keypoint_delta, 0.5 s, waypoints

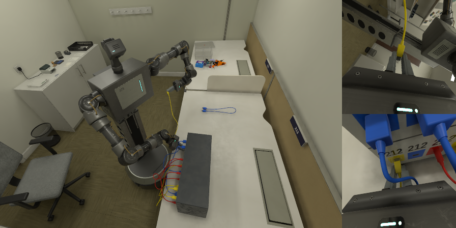R 0 1090 693, 69 70 -15, -21 0 -98, 15. L -104 893 1185, -86 20 -47, -6 -95 -30, 15. Base. Camera 1127, -6 71 70, 100 9 0

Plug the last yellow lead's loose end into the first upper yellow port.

R514501496499498486505498514 L503501500500513504498485495 B500500500
